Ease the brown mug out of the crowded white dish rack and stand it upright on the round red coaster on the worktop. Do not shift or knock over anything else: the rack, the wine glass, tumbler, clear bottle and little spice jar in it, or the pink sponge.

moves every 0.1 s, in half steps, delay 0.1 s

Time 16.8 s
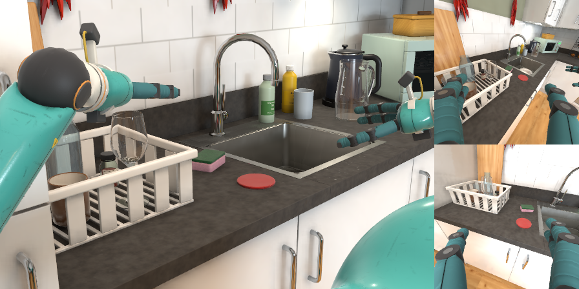C517 R566568494417531547545487588126t500425646i512574647m488574647e679579442 L464541440511525596599494490126t500575645i512426647m488426647e432580339

hold
Re497512507
Re488530519
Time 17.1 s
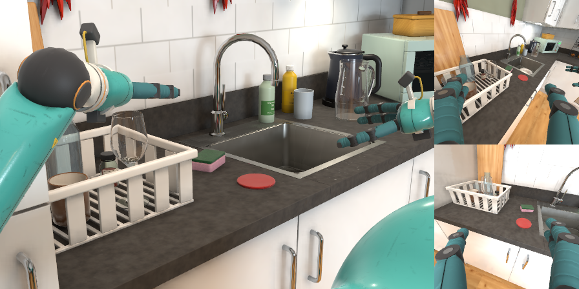C517 R566568494417531547545487588126t500425646i512574647m488574647e678580442 L464541440511525596599494490126t500575645i512426647m488426647e432580339

Re483548527
Re480548529
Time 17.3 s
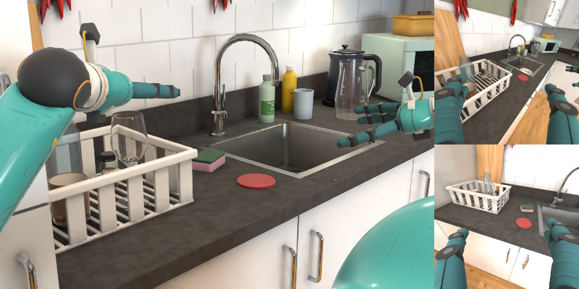C517 R566568494417531547545487588126t500425646i512574647m488574647e677585445 L464541440511525596599494490126t500575645i512426647m488426647e432580339

Re481542526
Re477544528
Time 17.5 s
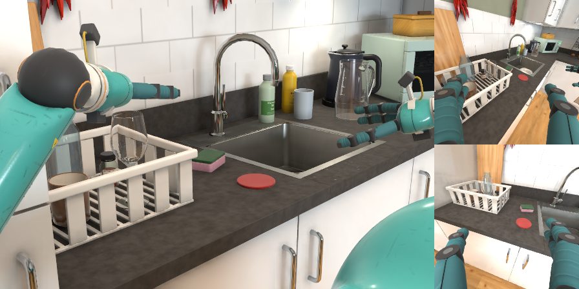C517 R566568494417531547545487588126t500425646i512574647m488574647e675590448 L464540440511525596599494490126t500575645i512426647m488426647e432580339

Re475542527
Re475540527
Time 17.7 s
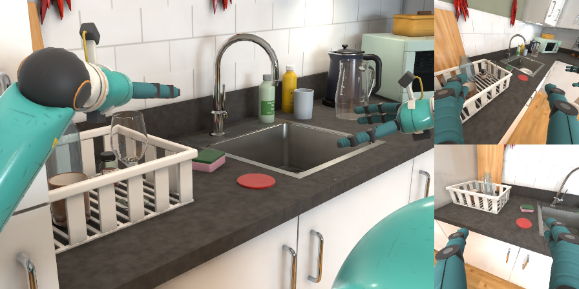C517 R566568494417531547545487588126t500425646i512574647m488574647e672595451 L464541440511525596599494490126t500575645i512426647m488426647e432580339

Re477532524
R498502501t500504500i500496500m500496500
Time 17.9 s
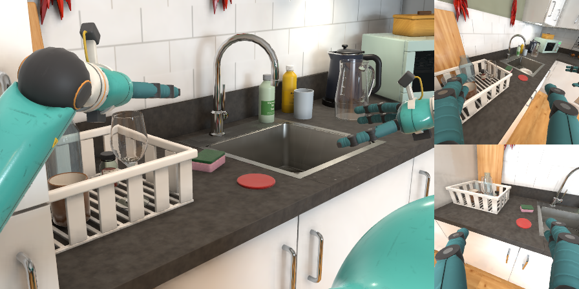C517 R566568494417531547545487588126t500425646i512574647m488574647e670599454 L464541440511525596599494490126t500575645i512426647m488426647e432581339

R491506505t500512500i500488500m500488500e492508510 L503498493
R483516515 L505500485
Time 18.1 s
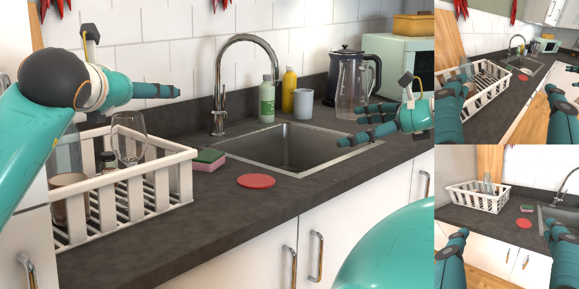C517 R565569494417531547545487588121t500430646i512568647m488568647e669600455 L464541440511525596599494490126t500575645i512426647m488426647e432580339

R468530529t500510499i500490499m500490499 L508500471
R452544541t500499500i500499500m500499500 L513500459
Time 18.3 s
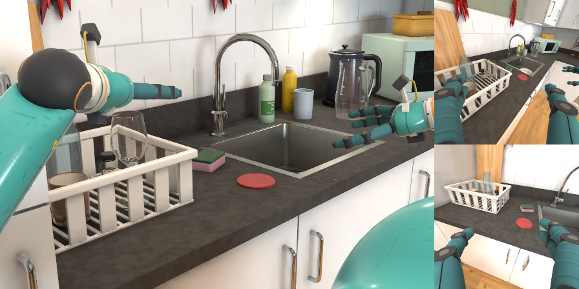C517 R562572497417531547545487588106t500438646i512561647m488561647e668600456 L465541437511525596599494490126t500575645i512426647m488426647e432580337

R438554545t500508502i500494501m500494501 L517500455
R428556544t500500499i500498500m500498500 L514500458
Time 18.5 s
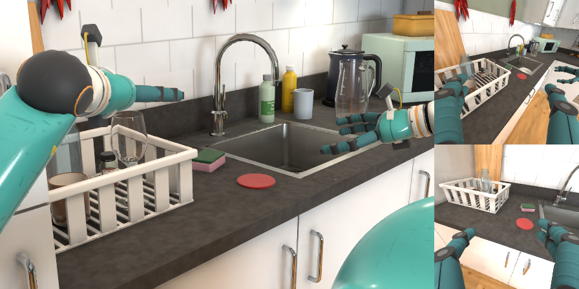C517 R555578502417531547545487588105t500438646i512560647m488560647e666599460 L467540432511525596599494490126t500575645i512426647m488426647e432580333

R419554536t500502499 L511500468
R412548526t500501500i500498500m500498500 L506502480
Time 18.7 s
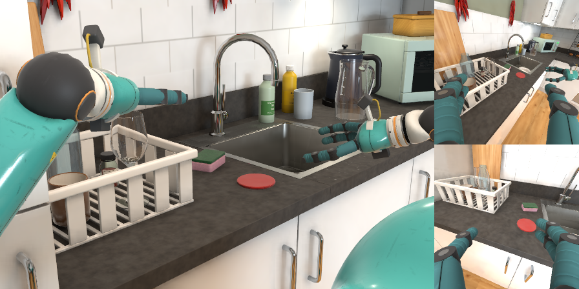C517 R547584507417531546545487589100t500440646i512557647m488557647e662596465 L468540428511525596599494490126t500575645i512426647m488426647e432580330

R407540513t500513502i500490501m500490501
R404532500t500503500i500498500m500498500
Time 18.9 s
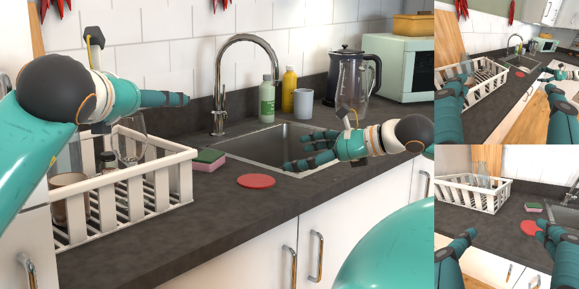C517 R537588508417531546545487589094t500443647i512555647m488555647e656592472 L468541427511525596599494490126t500575645i512426647m488426647e432580329

R414518490t500497499i500503499m500503499
R430508485
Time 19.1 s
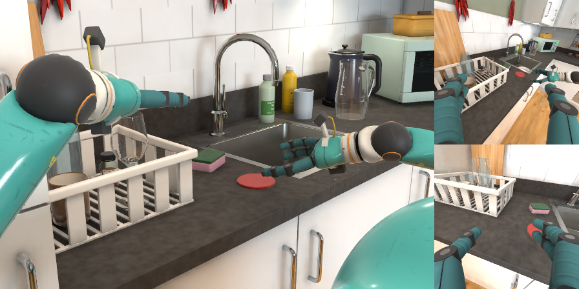C517 R527591508417531547545487588092t500444646i512554647m488554647e649588479 L468541427511525596599494490126t500575645i512426647m488426647e432580329

R437504482
R437500478499500498500
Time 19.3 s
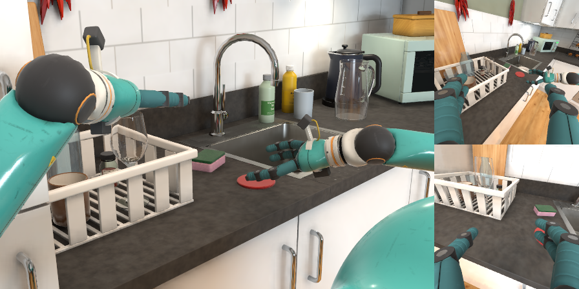C517 R520591506417531547545487588099t500441646i512557646m488557646e642586484 L468541427511525596599494490126t500575645i512426647m488426647e432580329

R438496475496502498500e419508540 L500500500
R437494473495502496500e413524537
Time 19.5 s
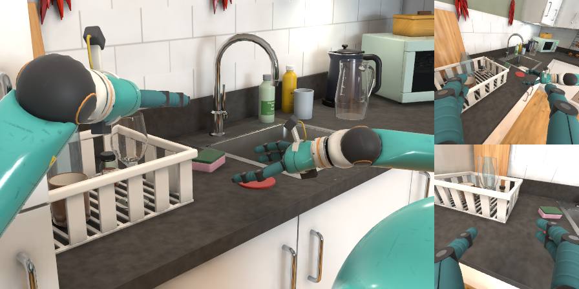C517 R513591503418532547546487588099t500441646i512557646m488557646e633587489 L468541427511525596599494490126t500575645i512426647m488426647e432580329

R431490468494504494500e391532537
R421486459489506490500
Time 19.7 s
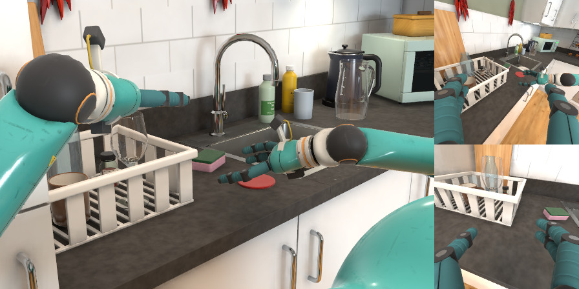C517 R506590500419535548547488588100t500441646i512557646m488557646e622591493 L468541427511525596599494490126t500575645i512426647m488426647e432580329

R413480455487508487500
R407476452486510485500
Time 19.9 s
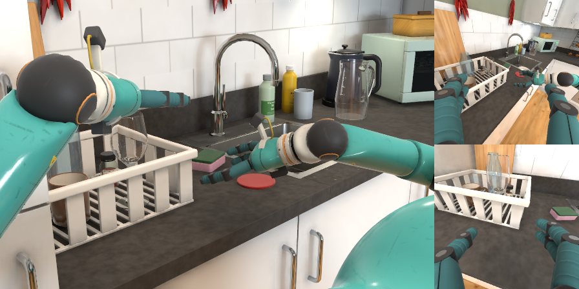C517 R496588496423541548549491587100t500441646i512557646m488557646e605593496 L468541427511525596599494490126t500575645i512426647m488426647e432580329

R407472452483512484500
R406468454482512483500
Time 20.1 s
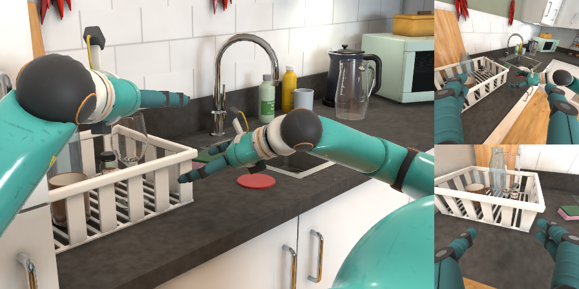C517 R486586490427549549552493585100t500441646i512557646m488557646e586591496 L468541427511525596599494490126t500575645i512426647m488426647e432580329

R406466457482512483500
R403468461482512483500
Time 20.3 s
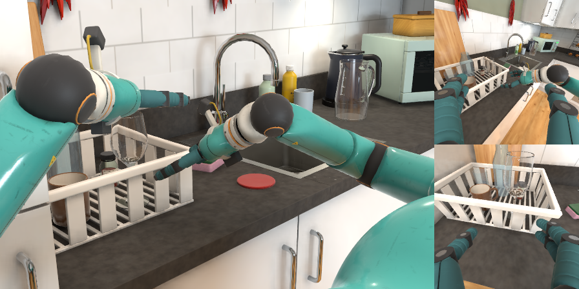C517 R476582486433557548556496583100t500441646i512557646m488557646e570586493 L468541427511525596599494490126t500575645i512426647m488426647e432580329

R403470468483512484500e387432454
R401472476484512486500e402428448
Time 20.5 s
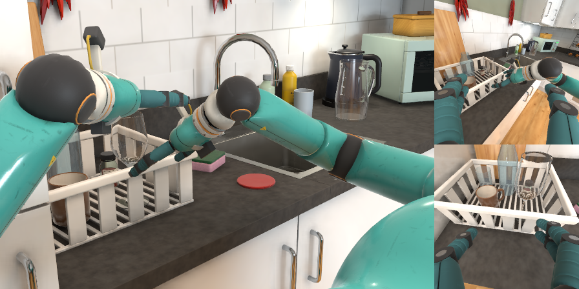C517 R465579482439564547559497580100t500441646i512557646m488557646e557579487 L468541427511525596599494490126t500575645i512426647m488426647e432580329

R399474489485512488500e407440437
R398480499487510490500e414450429
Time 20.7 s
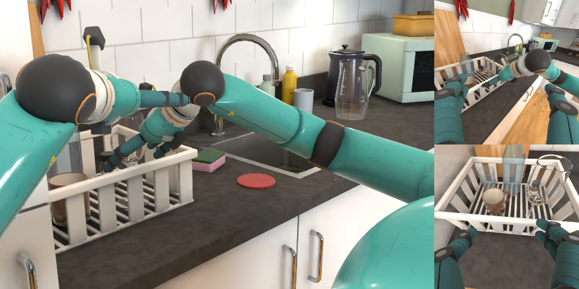C517 R454577480445570546563498578100t500441646i512557646m488557646e546572481 L468541427511525596599494490126t500575645i512426647m488426647e432580329

R402490513489506493500e425460428
R414500527493504497500
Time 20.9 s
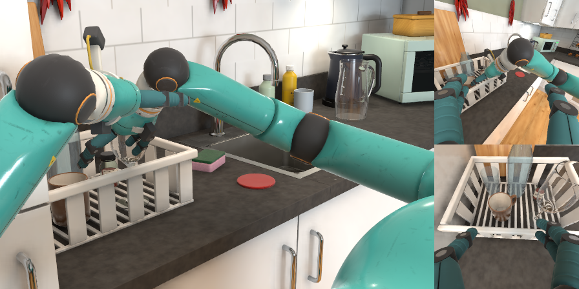C517 R444575481449574544565500576100t500441646i512557646m488557646e538567472 L468541427511525596599494490126t500575645i512426647m488426647e432580329

R433510532
R456512527
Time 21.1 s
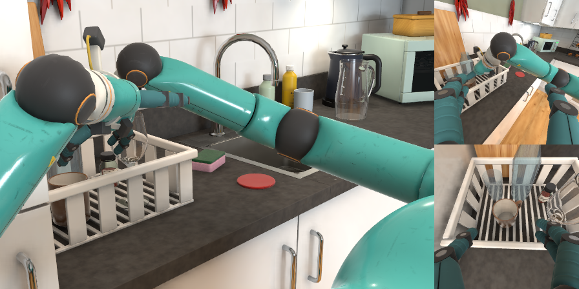C517 R436576484451575544566500575100t500441646i512557646m488557646e533564466 L468541427511525596599494490126t500575645i512426647m488426647e432580329

R478512518
R493508511
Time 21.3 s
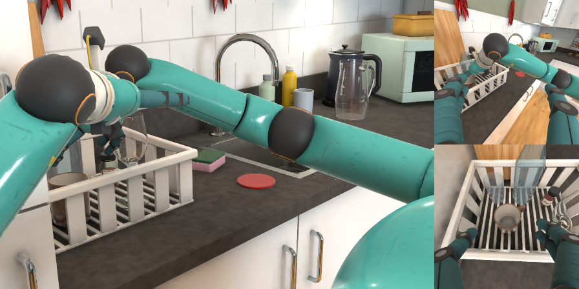C517 R434578486450575544566500575100t500441646i512557646m488557646e531564464 L468541427511525596599494490126t500575645i512426647m488426647e432580329

hold
hold
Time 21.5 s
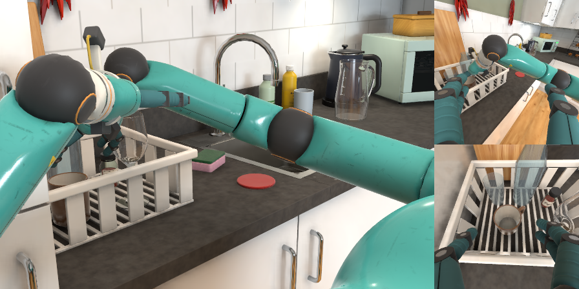C517 R433578487450575544566500575100t500441646i512557646m488557646e531564464 L468541427511525596599494490126t500575645i512426647m488426647e432580329

hold
hold
R496510505t500505500i500496500m500496500
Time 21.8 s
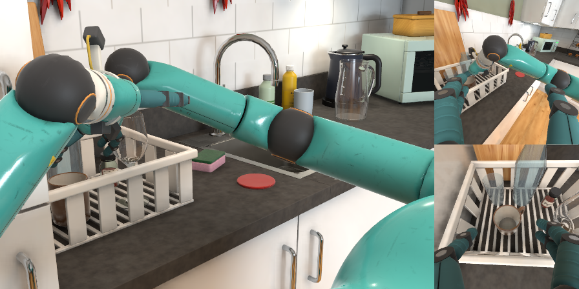C517 R433578487450574544566500575100t500441646i512557646m488557646e531564465 L468541427511525596599494490126t500575645i512426647m488426647e432580329

R490524511t500506500
R482542520499500498500t500514500i500491501m500491501
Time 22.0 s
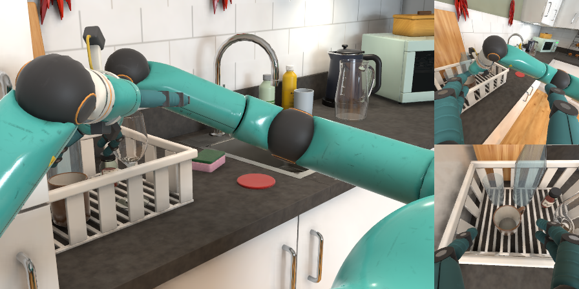C517 R433580487450574544566500575095t500443646i512556646m488556646e531565464 L468541427511525596599494490126t500575645i512426647m488426647e432580329

R475556525t500502500i500497500m500497500
R472562524499500498500t500508501i500491501m500491501
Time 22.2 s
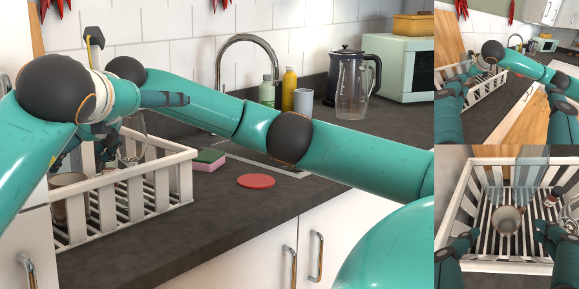C517 R431585490450575544566500575084t500450646i512552647m488552647e529567462 L468541427511525596599494490126t500575645i512426647m488426647e432580329

R474560523t500495500i500502500m500502500
R478548518
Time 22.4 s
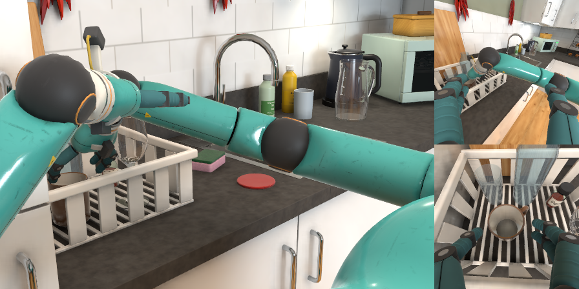C517 R428592493451576543566500575080t500451646i512548647m488548647e527569459 L468541427511525596599494490126t500575645i512426647m488426647e432580329

R483536515
R489522509
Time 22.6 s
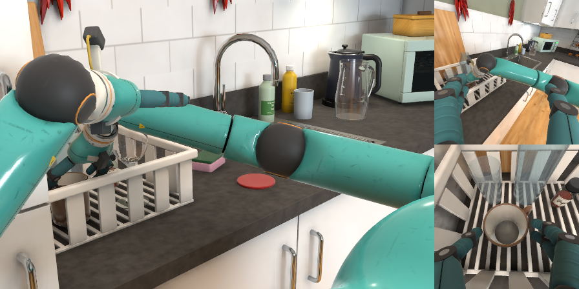C517 R426597495451576543566500575087t500447646i512551647m488551647e526570457 L468541427511525596599494490126t500575645i512426647m488426647e432580329

R495512503
R498504501
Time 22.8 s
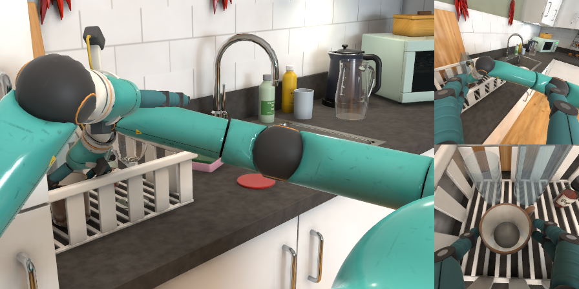C517 R425599495451576543566500575089t500446646i512552647m488552647e525570456 L468541427511525596599494490126t500575645i512426647m488426647e432580329

hold
hold
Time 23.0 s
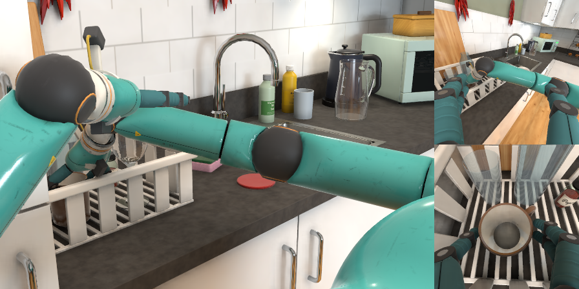C517 R424599496451575543566500575089t500446646i512552647m488552647e525570456 L468541427511525596599494490126t500575645i512426647m488426647e432580329

Rt500510500i500492500m500492500
Rt500514500i500489500m500489500
Ri500489500m500489500
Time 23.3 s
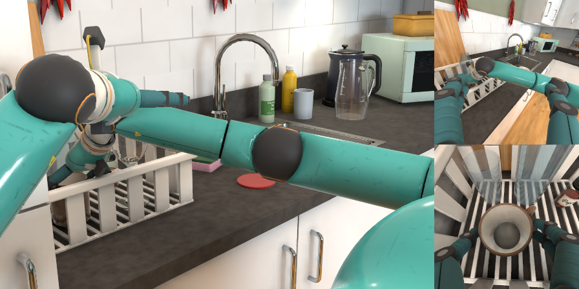C517 R424599495451575543566500575081t500451646i512549647m488549647e525570456 L468541427511525596599494490126t500575645i512426647m488426647e432580329

Rt500496500i500501500m500501500
Rt500504500i500494500m500496500
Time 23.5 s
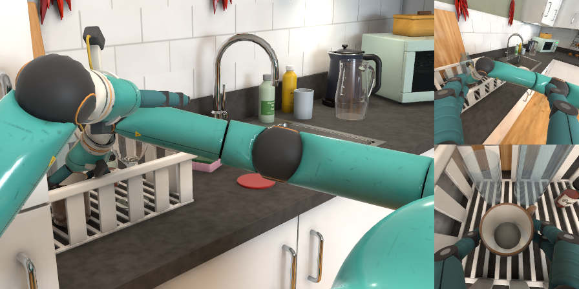C517 R424599496451575543566500575076t500452646i512546647m488545647e525570456 L468541427511525596599494490126t500575645i512426647m488426647e432580329

Rt500515498i500487499m500488499
Rt500523497i500481498m500482498
hold
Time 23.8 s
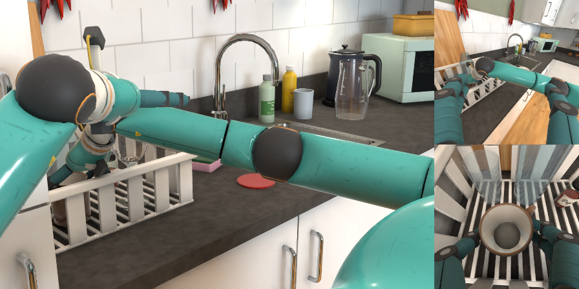C517 R424599496451575543566500575072t500455646i512545647m488543647e525570456 L468541427511525596599494490126t500575645i512426647m488426647e432580329

R500496500t500526495i500477497m500479497
R500492500
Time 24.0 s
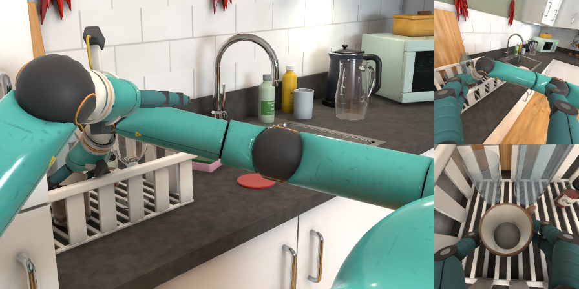C517 R424599496451575543566500575071t500455646i512544647m488543647e525570456 L468541427511525596599494490126t500575645i512426647m488426647e432580329

R501478497
R502458492500498500500m500479497
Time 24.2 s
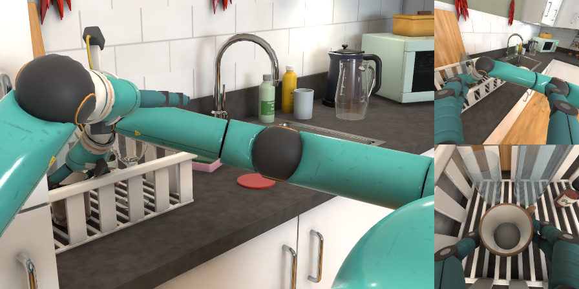C517 R424598495451576543566500575071t500455645i512544647m488543647e525569456 L468541427511525596599494490126t500575645i512426647m488426647e432580329

R507434489500496500500
R512410485500492500500
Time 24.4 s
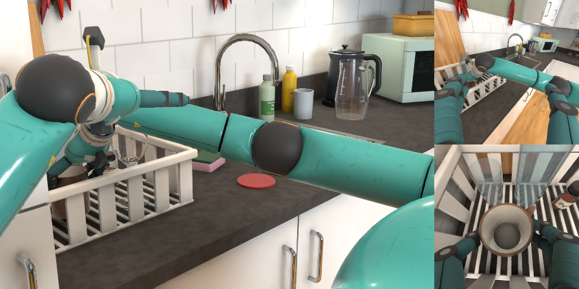C517 R425591494450576542565500576071t500455645i512544647m488543647e525565455 L468541427511525596599494490126t500575645i512426647m488426647e432580329

R518396484500488500500
R523392484500486500500
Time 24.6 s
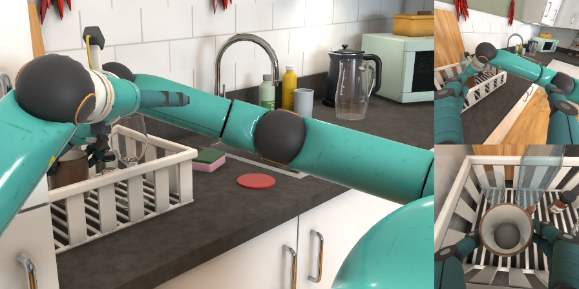C517 R427580492448576540561500579071t500455645i512544647m488543647e527560456 L468541427511525596599494490126t500575645i512426647m488426647e432580329

R527398486500488500500
R529406489500490500500
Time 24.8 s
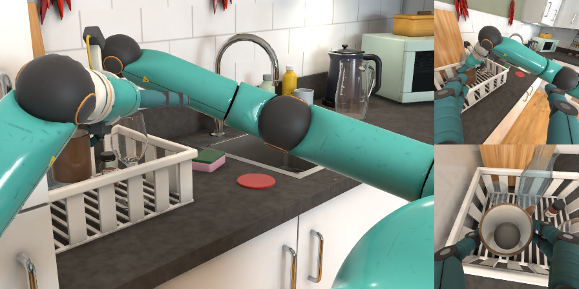C517 R430569491446576538557500582071t500455645i512544647m488543647e529554457 L468541427511525596599494490126t500575645i512426647m488426647e432580329

R526426493
R518450496
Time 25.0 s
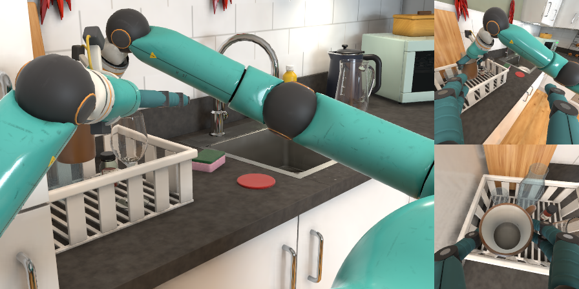C517 R432560490446576536555500583071t500456645i512544647m488543647e530549457 L468541427511525596599494490126t500575645i512426647m488426647e432580329

R509472499
R504488500
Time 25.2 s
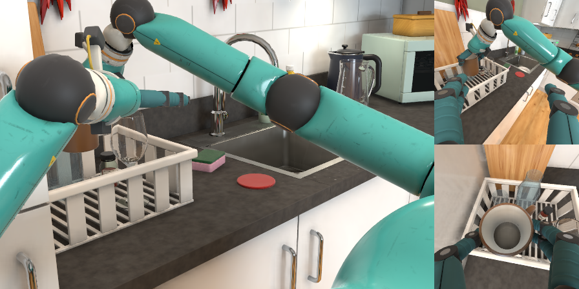C517 R434557490446576536556500583071t500455645i512544647m488543647e530547456 L468541427511525596599494490126t500575645i512426647m488426647e432580329

hold
hold
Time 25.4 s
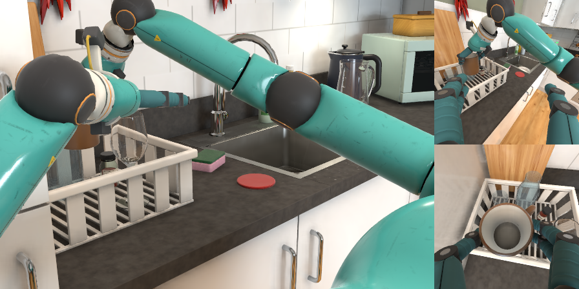C517 R434557490446576536556500583071t500455645i512544647m488543647e531547456 L468541427511525596599494490126t500575645i512426647m488426647e432580329

hold
R506490494
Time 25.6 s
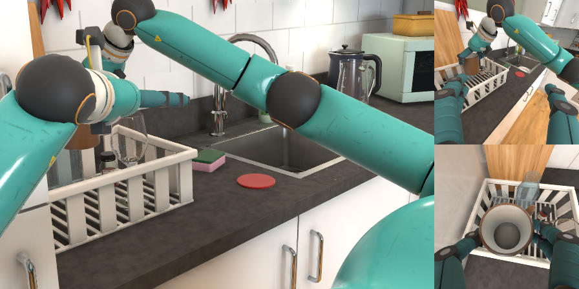C517 R434557490446576536556500583071t500455645i512544647m488543647e531547456 L468541427511525596599494490126t500575645i512426647m488426647e432580329

R516482488e507506515
R537468480500504500500
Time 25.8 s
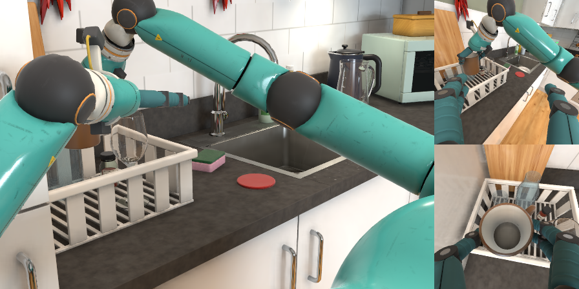C517 R435555488446576536555500583071t500456645i512544647m488543647e531548458 L468541427511525596599494490126t500575645i512426647m488426647e432580329

R556460477500506500500
R577456483500508500500
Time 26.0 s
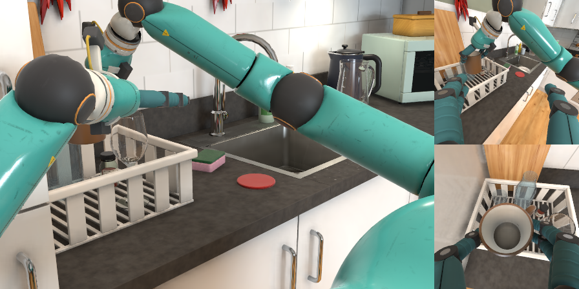C517 R441550486446575538557500582071t500456645i512544647m488543647e534548463 L468541427511525596599494490126t500575645i512426647m488426647e432580329

R592464497500510500500
R598476515500512500500
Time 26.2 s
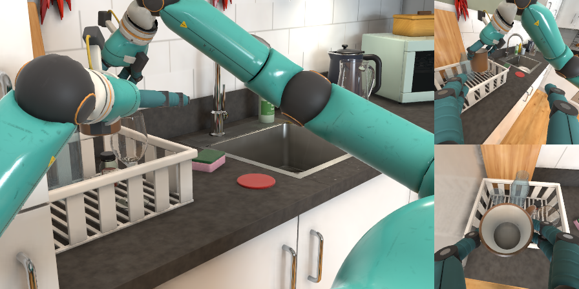C517 R451546485447575540560500580071t500456645i512544647m488543647e540549469 L468541427511525596599494490126t500575645i512426647m488426647e432580329

R598492529499512498500
R593504541501512497500e577500561
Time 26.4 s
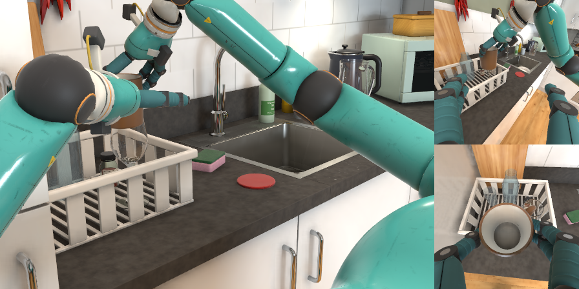C517 R461545488449575542564500577071t500456645i512544647m488543647e546550476 L468541427511525596599494490126t500575645i512426647m488426647e432580329

R591512549501512497500e592486558
R587520554499514498500e593490551
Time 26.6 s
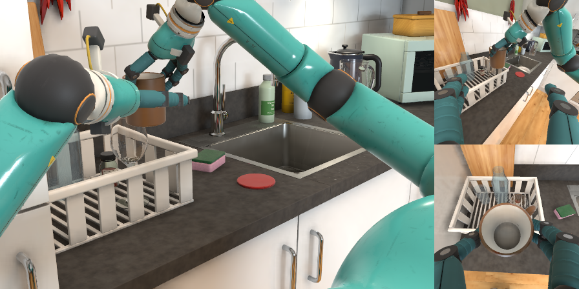C517 R471547493451575545567499574071t500456645i512544647m488543647e556549482 L468541427511525596599494490126t500575645i512426647m488426647e432580329

R582526557499514498500e580506542
R575528562499512498500
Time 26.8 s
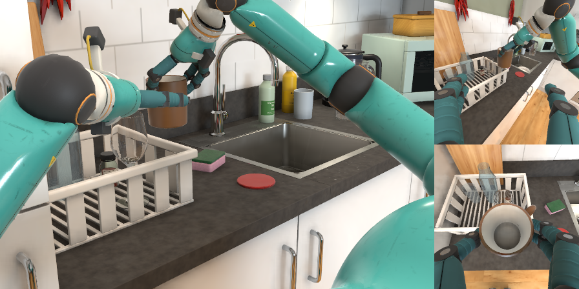C517 R480549499454575548571499570071t500456645i512544647m488543647e566550487 L468541427511525596599494490126t500575645i512426647m488426647e432580329

R572534564499512498500
R570534565499512498500
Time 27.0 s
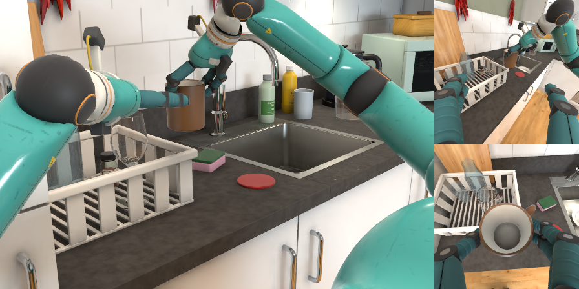C517 R488553507456575549574499567071t500456645i512544647m488543647e573552491 L468541427511525596599494490126t500575645i512426647m488426647e432580329

R569540566499512498500
R564544566500512500500
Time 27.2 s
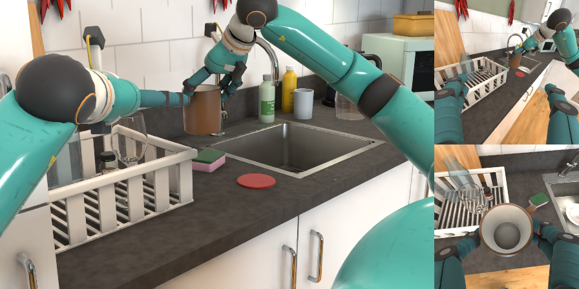C517 R496558514459576551577499564071t500456645i512544647m488543647e581555494 L468541427511525596599494490126t500575645i512426647m488426647e432580329

R560548567502512499500
R557550566501512497500
